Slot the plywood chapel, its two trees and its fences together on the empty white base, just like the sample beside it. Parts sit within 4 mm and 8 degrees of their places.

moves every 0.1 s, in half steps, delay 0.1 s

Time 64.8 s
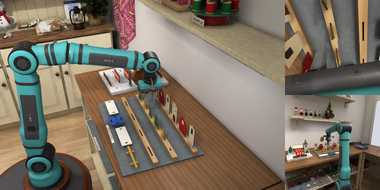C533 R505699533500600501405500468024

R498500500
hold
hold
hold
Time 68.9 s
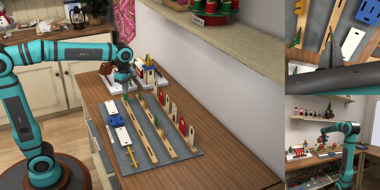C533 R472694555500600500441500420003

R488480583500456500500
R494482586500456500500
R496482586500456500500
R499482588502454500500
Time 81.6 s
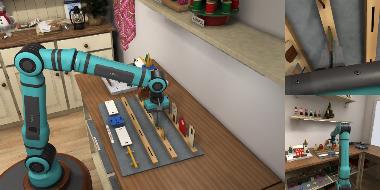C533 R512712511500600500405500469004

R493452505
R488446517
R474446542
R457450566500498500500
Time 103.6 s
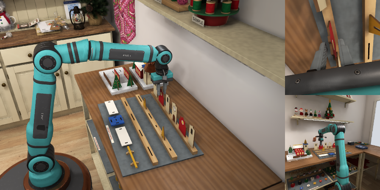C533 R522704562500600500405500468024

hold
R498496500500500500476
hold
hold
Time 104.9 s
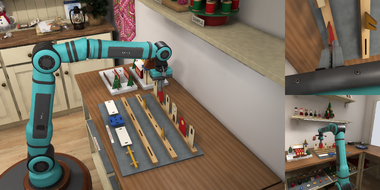C533 R520696563500600500404500470003

R405442545500536500500
R394454552500540500500
R398462560500542500500
R407466569500542500500
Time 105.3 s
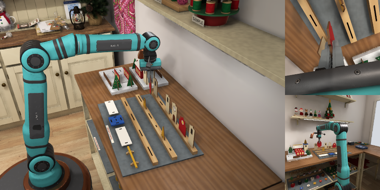C533 R504687571500600500400500492003

R418468578502544500500
R426468583502544500500
R429468588502544500500
R433466590500542500500
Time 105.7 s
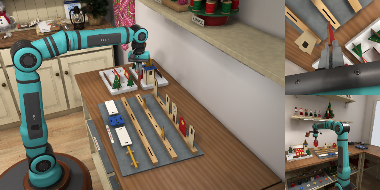C533 R490682584500600500402500519003

R437466594502542500500
R441468595502542500500
R442468597502544500500
R444468597502544500500
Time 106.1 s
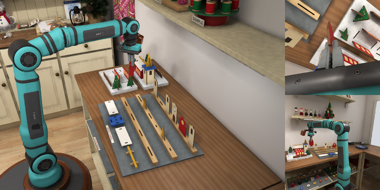C533 R479676601501600500410501544003

R446466599502544500500
R446468599500544502500
R448468601500544500500
R450470602500542500500
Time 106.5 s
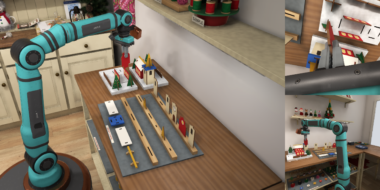C533 R470671619500600500426500567003

R452476602502542500500
R452490600502542500500
R457522594502540500500
R460554584500536500500
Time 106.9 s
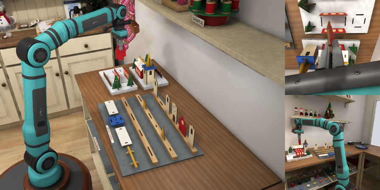C533 R461668637501600500446501584003

R470586563500528500500
R480604544502520500500
R488608523502512500500
R493600509
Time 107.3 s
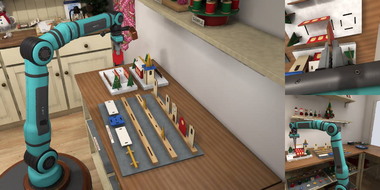C533 R456683649501600500460501592003

R496578502
R498552498
R500526498
hold
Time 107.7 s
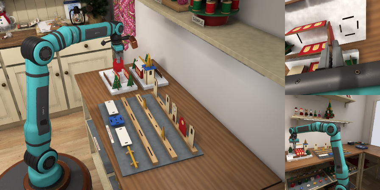C533 R456697650501600500462500592003

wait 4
R500496496
R501496494
hold
hold
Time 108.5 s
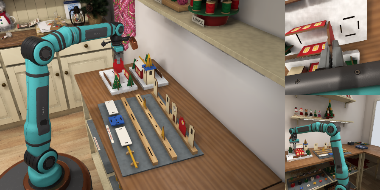C533 R456698649501600500462500592003

hold
R500498498
R500502496
R503504494
R503506492
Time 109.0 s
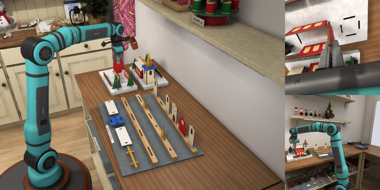C533 R456698649501600500462500592003

R503508490500500502500
R503508492
R501510494
R500510496
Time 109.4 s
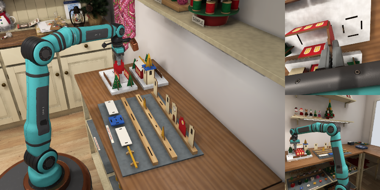C533 R457700648500600500462500592003

R500510498
R500508498
R500508498
R498510498
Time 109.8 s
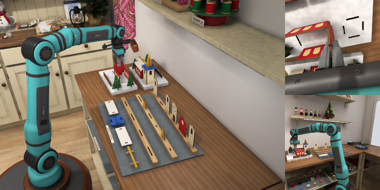C533 R457702648500600500462500592003

R498510498
R500510498
R500510498
R500510498
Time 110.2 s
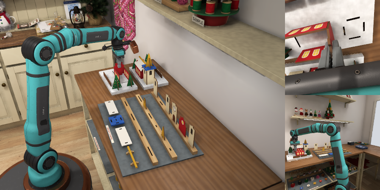C533 R457704648500600500462500592003

R498508498
R498504498
hold
R500498498
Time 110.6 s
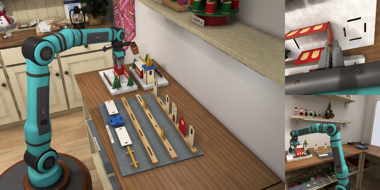C533 R457706648500600500462500592003

hold
hold
R500498498500500500514
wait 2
R498496498
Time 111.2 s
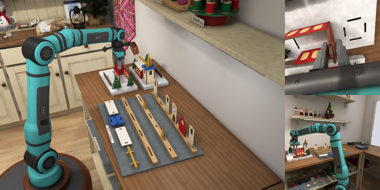C533 R457706648500600500462500592017

hold
hold
hold
hold
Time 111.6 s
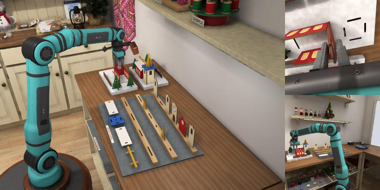C533 R457706648500600500462500592017

hold
R500482498
R500464498
R500436496
R501418492500498500500
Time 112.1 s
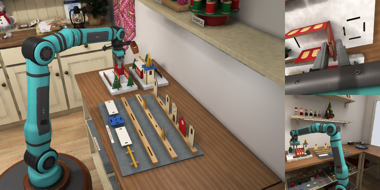C533 R457703648500600500462500592017

R515412471500492500500
R529420447500486500500
R546436416500478500500
R556452397500472500503
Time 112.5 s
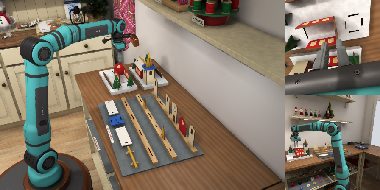C533 R458691646500600500459500591017

R563464386500468500500
R566474382500466500500
R566478382500466500500
R566480382500466498500
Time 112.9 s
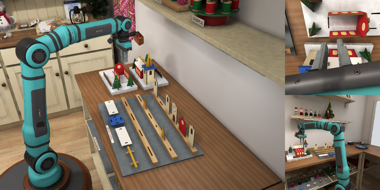C533 R470683625499600500442500581020

R566482382500468498500
R566486380498468500500
R566486380498466500500
R566488380498466500503
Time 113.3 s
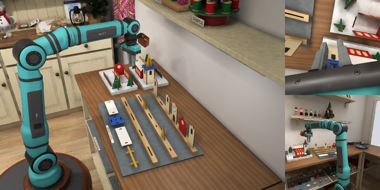C533 R482680605500600501427499568020

R566490382500466498500
R566492382500466498500
R566496382498466500500
R566496382498468500500
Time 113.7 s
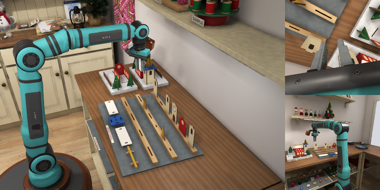C533 R494678583500600501414499551023

R566498382498468500500
R566498382500468498500
R566500382498466498500
R566504382498466500500
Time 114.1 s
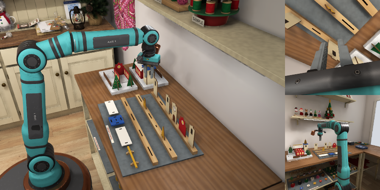C533 R506678562500600501405499532023

R566506382498466500500
R566508382498466500500
R566508384498466498500
R566512384498468500500
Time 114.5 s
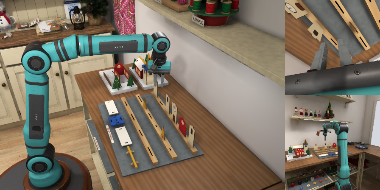C533 R516679544500600501401499514023

R566512384500468500500
R564514384500468500500
R564516384498466498500
R561520385498468498500
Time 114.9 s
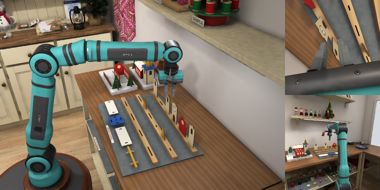C533 R530682520499600501400500491023

R556524395498470500500
R549528410498474500500
R532530441498482500500
R515528467
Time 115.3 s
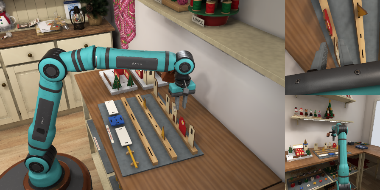C533 R541686501500600501404500472023

R505518488
R500508498
hold
hold
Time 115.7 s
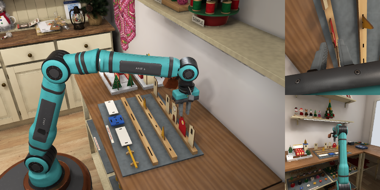C533 R543691497500600500405500469023

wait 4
R496498502
hold
R496496502
R496496502
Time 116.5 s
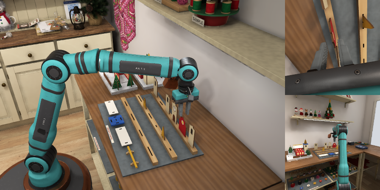C533 R543691498500600500405500469023

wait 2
R498512500
R496530500
R496552500
R496562500
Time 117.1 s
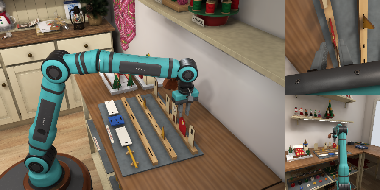C533 R543693498500600500405500469023

R498560500
R498546500
R498526502
hold
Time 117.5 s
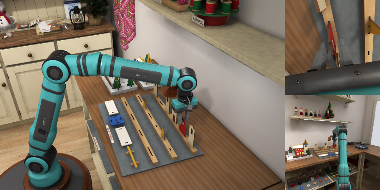C533 R543704497500600500405500469023

hold
R496496500500500500477
hold
hold
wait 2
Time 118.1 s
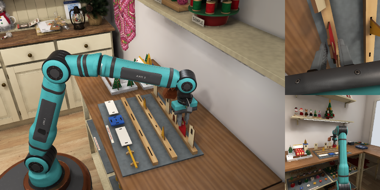C533 R543705498500600500405500469023

hold
hold
hold
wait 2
R498482500
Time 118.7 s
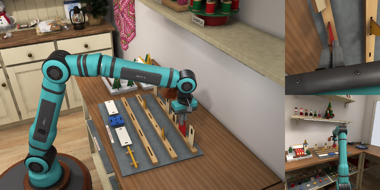C533 R543705498500600500405500469003

R498464502
R494440503500498500500
R485426509500496498500
R461418526500486498500
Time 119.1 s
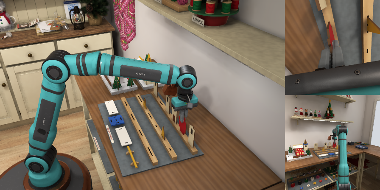C533 R542699498500600500405500468003

R435422546500476500500
R413438566500468500500
R400456577500464500500
R399472585500460500500
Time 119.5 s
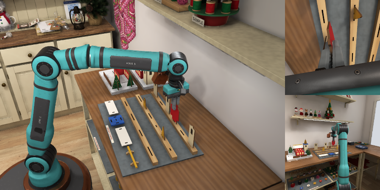C533 R531687506500600500411500455003

R403476593500458500500
R410480600502458502500
R416480604502458502500
R421480609502458502500
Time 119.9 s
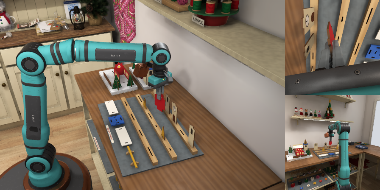C533 R517683521501600499423500436003

R425478611500458500500
R428478616500456500500
R432478616500456500500
R434480618502456500500
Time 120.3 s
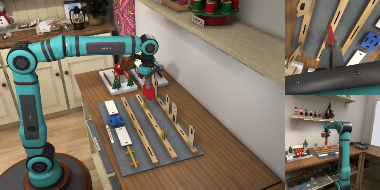C533 R502680543501600499446500416003

R436480618502458500500
R438480621502458500500
R442480623502458500500
R444480623502458500500
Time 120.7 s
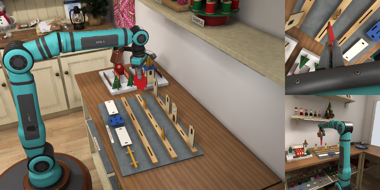C533 R491677564501600500470500405003

R446480623502456500500
R446480623500456500500
R448480624500458500500
R448482626500458500500
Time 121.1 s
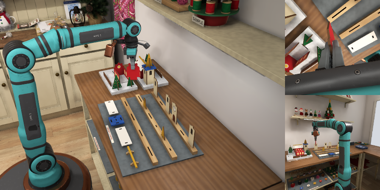C533 R482673586501600500496500400003

R448486624502458502500
R450502624502458502500
R452524618502460500500
R460558603502466500500
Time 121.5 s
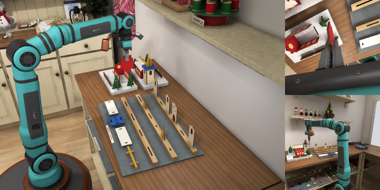C533 R473672608500600500522500402003

R468584581502472500500
R479602552502482500500
R487602529502488500500
R493582511
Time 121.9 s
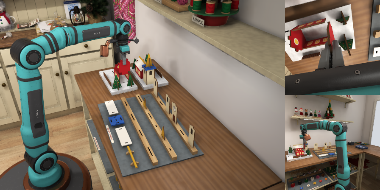C533 R468688621501600500537500407003

R498556502500498500500
R498528500
hold
R498500498
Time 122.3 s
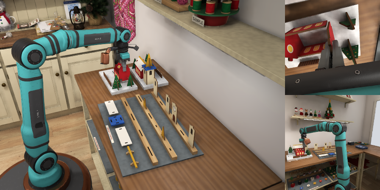C533 R467697623500600500538500408003

hold
R500498498
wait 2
R500498498
R500498496
hold
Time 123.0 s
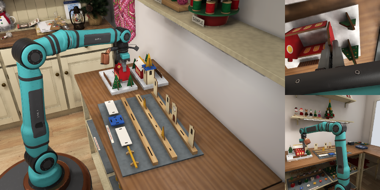C533 R467698622501600500538500408003

hold
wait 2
R498502502
R498504504
R495508506
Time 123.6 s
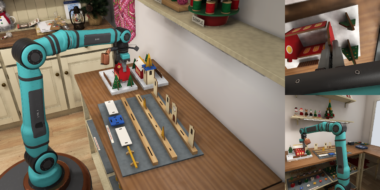C533 R467698622501600500538500408003

R496508504
R496508504
R496508502
R498508500
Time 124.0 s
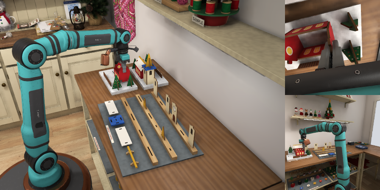C533 R467700623501600500538500408003

R498508498
R498510498
R498510500
R498510500
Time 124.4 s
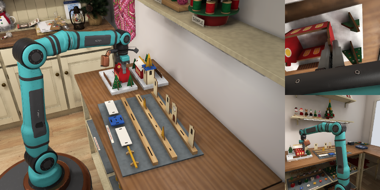C533 R467702623500600500538500408003

R500510498
R500510498
R500510498
R498510498
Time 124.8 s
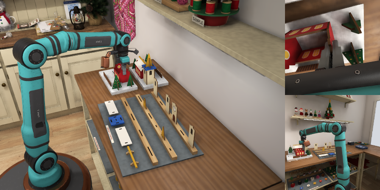C533 R467704623500600500538500408003

R498510498
hold
hold
hold
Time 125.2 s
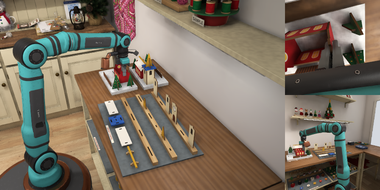C533 R467706623500600500538500408003

R500498500500500500514
hold
hold
R498498498
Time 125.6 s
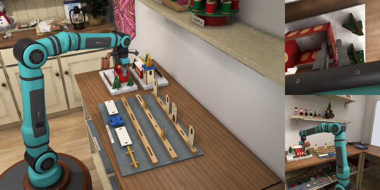C533 R467706624500600500538500408017

hold
hold
hold
hold
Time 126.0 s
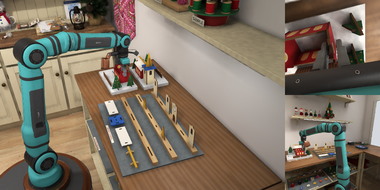C533 R467706623500600500538500408017

R498482498
R498464498
R498438498
R500424496500502500500
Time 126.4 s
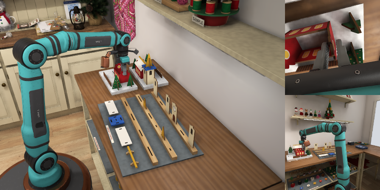C533 R466702623500600500538500408017

R512422483500508500500
R525428466500518500503
R542434444500530500500
R551440427500540500504
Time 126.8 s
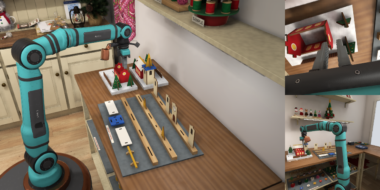C533 R469690620500600500532500405020

R556450419500544500500
R558460417500546500500
R560470417500546500500
R560478417500546500500
